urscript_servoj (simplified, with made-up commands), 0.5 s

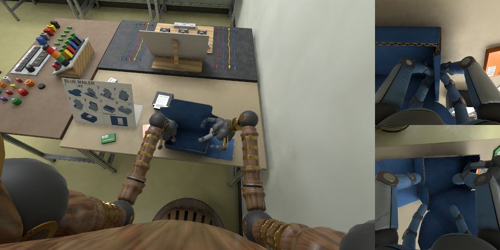R joints -23 1 18 99 33 -93 -32, 556 -33 124, 4 56 -83, 74 55 40, 106, tips 0 -65 179, 61 0 179, 0 61 179, -54 0 179. L joints -29 -5 24 99 3 -77 -42, 581 202 38, 28 -5 -96, -64 74 -23, 10, tips 0 18 172, 14 -2 165, 3 -12 171, -15 3 172. Torso joints 572. Base. Camera 100 11 1020, 49 8 -87, 16 -99 0
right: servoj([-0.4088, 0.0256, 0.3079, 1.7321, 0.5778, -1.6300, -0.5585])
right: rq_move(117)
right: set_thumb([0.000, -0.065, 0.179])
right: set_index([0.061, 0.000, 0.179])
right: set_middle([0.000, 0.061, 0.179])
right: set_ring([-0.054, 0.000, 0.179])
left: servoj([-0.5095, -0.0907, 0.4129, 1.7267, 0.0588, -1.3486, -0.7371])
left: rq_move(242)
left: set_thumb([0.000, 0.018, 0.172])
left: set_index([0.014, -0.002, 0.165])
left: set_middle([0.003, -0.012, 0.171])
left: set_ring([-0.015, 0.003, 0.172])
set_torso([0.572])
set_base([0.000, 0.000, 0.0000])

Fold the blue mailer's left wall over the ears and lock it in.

right: servoj([-0.3456, 0.0133, 0.3628, 1.5965, 0.9456, -1.5496, -0.7428])
right: rq_move(153)
right: set_thumb([0.000, -0.050, 0.179])
right: set_index([0.048, 0.000, 0.179])
right: set_middle([0.000, 0.048, 0.179])
right: set_ring([-0.047, 0.000, 0.179])
left: servoj([-0.5083, -0.0897, 0.4141, 1.7222, 0.0626, -1.3475, -0.7388])
left: rq_move(255)
left: set_thumb([0.004, 0.014, 0.170])
left: set_index([-0.008, 0.002, 0.144])
left: set_middle([-0.015, 0.004, 0.161])
left: set_ring([0.007, -0.018, 0.153])
set_base([0.000, 0.000, -0.0003])
